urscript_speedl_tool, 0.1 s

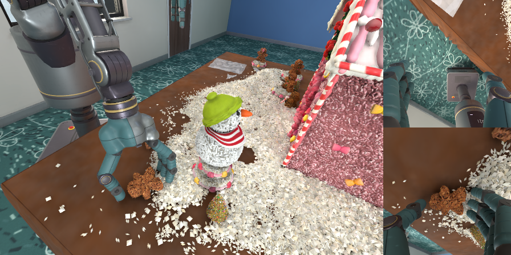R -125 508 352, 16 96 -22, 81 0 59, 122, tips 0 -76 232, 37 78 234, 0 74 235, -37 74 234. L -69 223 1473, 0 100 0, 17 0 -98, 202, tips 0 120 232, 37 -117 234, 0 -117 234, -37 -117 234. Camera 1307, 4 62 78, 100 -6 0

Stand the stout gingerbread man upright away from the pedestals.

speedl(in_tool([0.000, 0.000, 0.000, 0.00, 0.00, 0.00]), a=5) # right
rq_move(99) # right
set_thumb([0.000, 0.000, 0.000]) # right
set_index([0.000, -0.009, 0.000]) # right
set_middle([0.000, 0.000, 0.000]) # right
set_ring([0.000, 0.000, 0.000]) # right
speedl(in_tool([0.000, 0.000, 0.000, 0.00, 0.00, 0.00]), a=5) # left
rq_move(0) # left
set_thumb([0.000, 0.000, 0.000]) # left
set_index([0.000, 0.000, 0.000]) # left
set_middle([0.000, 0.000, 0.000]) # left
set_ring([0.000, 0.000, 0.000]) # left
